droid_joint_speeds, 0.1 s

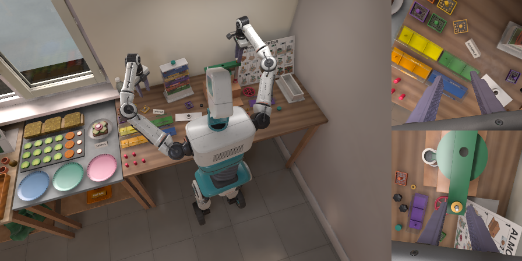R joints 125 33 -114 45 -67 108 -74, 557 -368 326, 0 0 -100, 99 -13 0, 38. L joints 124 35 -107 62 113 -106 -119, 539 293 308, 0 0 -100, 56 -83 0, 53. Torso joints 387. Base. Camera -533 294 1391, 52 -15 -84, -36 -93 -5

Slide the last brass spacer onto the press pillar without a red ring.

[0.35, 0.53, 0.14, 0.92, -0.01, 0.14, -0.50, 0.71, 0.01, -0.01, 0.00, 0.02, 0.00, 0.00, 0.02, 0.59, 0.000, 0.000, 0.000, 0.00]
